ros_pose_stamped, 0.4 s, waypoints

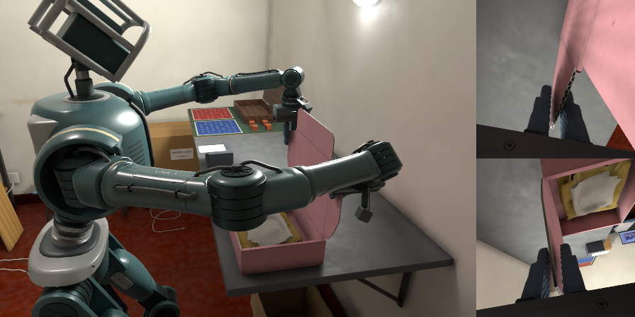R 593 -182 243, 1 70 -71, -100 3 0, 14. L 602 185 243, 1 1 -100, -100 2 -1, 12. Base. Camera 202 -875 666, 19 90 -40, 98 -21 0
right_pose: {position: {x: 0.5934, y: -0.1820, z: 0.2433}, orientation: {x: -0.645, y: 0.663, z: 0.266, w: 0.271}}
right_gripper: {position: 0.0136}
left_pose: {position: {x: 0.6019, y: 0.1845, z: 0.2432}, orientation: {x: -0.700, y: 0.714, z: -0.001, w: 0.006}}
left_gripper: {position: 0.0124}
base: {forward: 0.0000, left: 0.0000, turn_left: 0.000}

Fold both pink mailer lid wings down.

right_pose: {position: {x: 0.5934, y: -0.1819, z: 0.2432}, orientation: {x: -0.645, y: 0.663, z: 0.266, w: 0.271}}
right_gripper: {position: 0.0076}
left_gripper: {position: 0.0058}
base: {forward: 0.0000, left: 0.0002, turn_left: 0.000}
